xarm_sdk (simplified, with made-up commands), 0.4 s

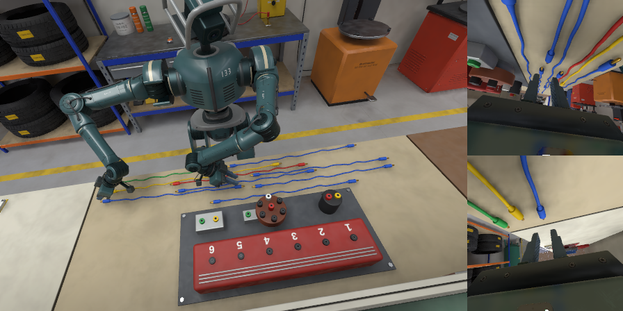R 323 -554 67, -3 -71 -70, 100 -4 0, 23. L 360 35 70, 5 71 -70, -100 7 0, 24. Base. Camera 867 15 832, -65 3 -76, 14 99 -8
right.set_servo_cartesian([322.5, -554.4, 67.0, -179.9, 45.2, 88.0])
right.set_gripper_position(176)
left.set_servo_cartesian([359.8, 34.8, 70.5, -179.8, 45.4, -93.8])
left.set_gripper_position(182)
base.move(0.0, 0.0, 0.0)

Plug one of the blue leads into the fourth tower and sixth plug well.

right.set_servo_cartesian([323.6, -553.8, 37.5, -179.9, 45.2, 87.1])
left.set_servo_cartesian([359.2, 38.1, 38.2, -179.2, 45.3, -92.8])
base.move(-0.1, -0.1, 0.0)
